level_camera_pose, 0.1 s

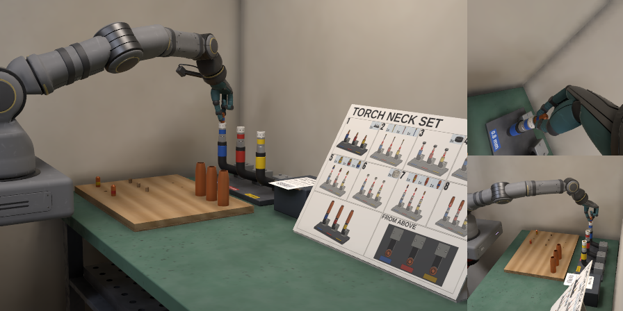R -30 203 1688, 0 100 0, 56 0 83, 0, tips 10 30 105, 17 46 106, 6 38 58. Base. Camera 396, 0 18 98, 100 -1 0
R493551672500600500556500583000t500500500i500500500m500500500 B500500500

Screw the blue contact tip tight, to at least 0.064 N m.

Rt507513495i498490496m500500499
